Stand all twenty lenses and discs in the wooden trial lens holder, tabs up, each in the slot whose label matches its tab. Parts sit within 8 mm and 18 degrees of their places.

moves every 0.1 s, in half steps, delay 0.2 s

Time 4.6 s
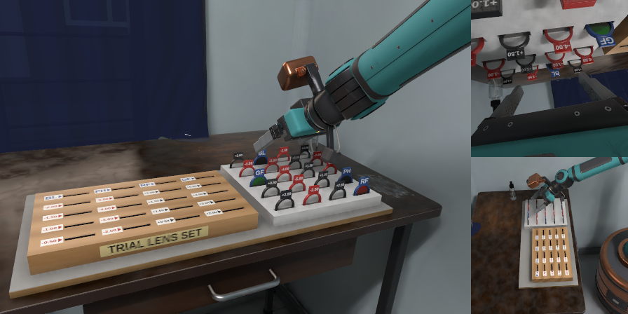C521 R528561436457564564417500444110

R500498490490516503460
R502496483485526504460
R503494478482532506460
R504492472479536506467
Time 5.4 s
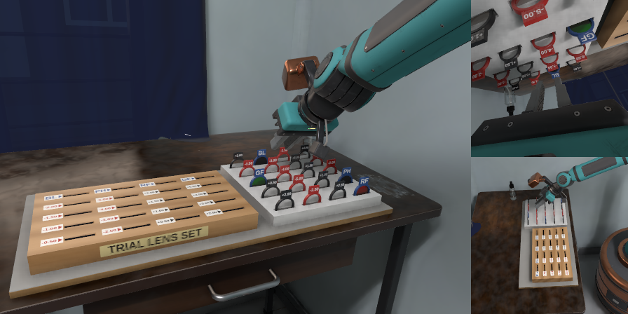C521 R528560432469571563407490465022

R501494456475542507500
R501496456475542507500
R502498453475542507500
R502498453475542507500
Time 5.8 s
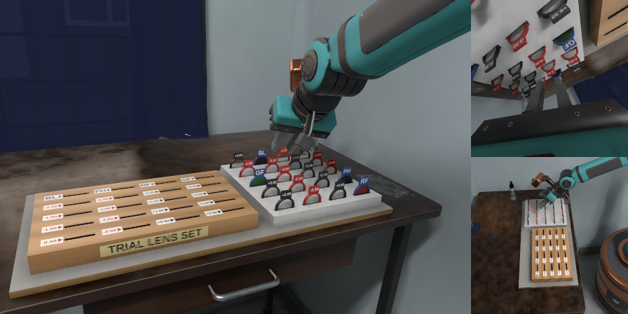C521 R529560425480579559402483489022

R502498453475542507500
R500498452475542507500
R500500452476542506500
R499500453475542507500
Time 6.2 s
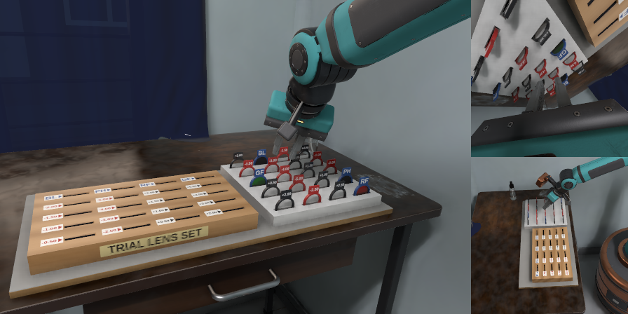C521 R529560418490586550403479516022

R499502453475540507500
R499504453475540507500
R499504450474540505500
R498504451474542505500
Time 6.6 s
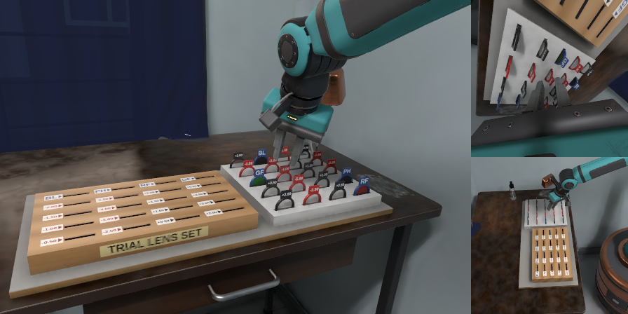C521 R529560410497592540411479541022

R498506451475542507500
R498506451475542507500
R498506451475540507500
R497506454475540507500
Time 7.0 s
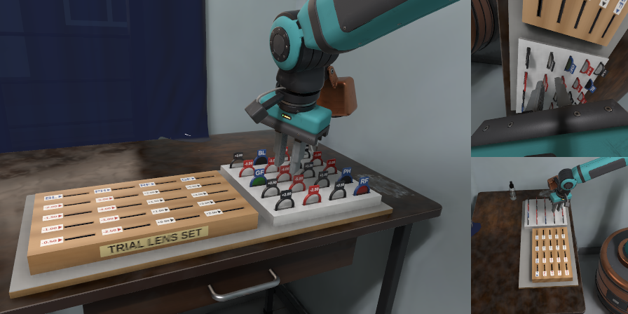C521 R528561402502597526425484564022

R495506458475540507500
R496504465476538506500
R496502472479534506500
R500502480484526505500
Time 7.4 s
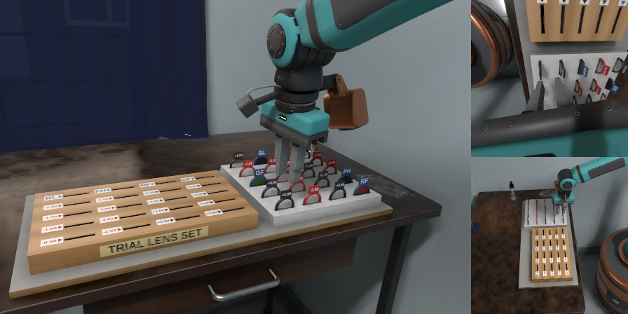C521 R528562395502599512442491581022

R500502487488518504500
R499500493
R499498496496504501500
R500498497
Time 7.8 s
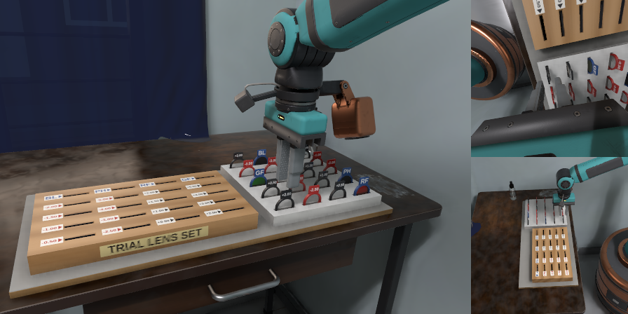C521 R527563391500600501458499591022

hold
hold
R500502497
R500518497
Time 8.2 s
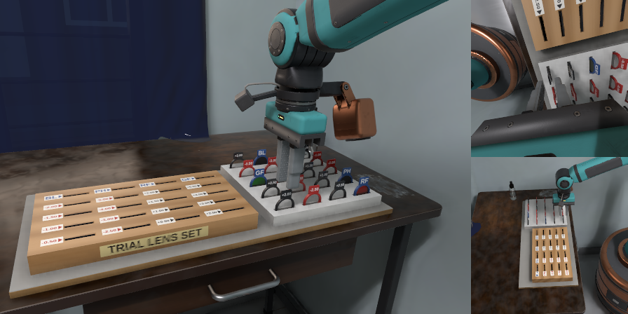C521 R527563391500600500459500591022

R500536497
R500538500
R502528499500500500478
R500510500
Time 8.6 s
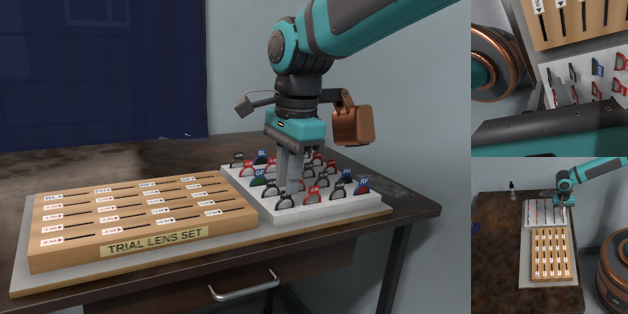C521 R527568390500600500459500591022

hold
R500498497
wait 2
R502486499
R502470499
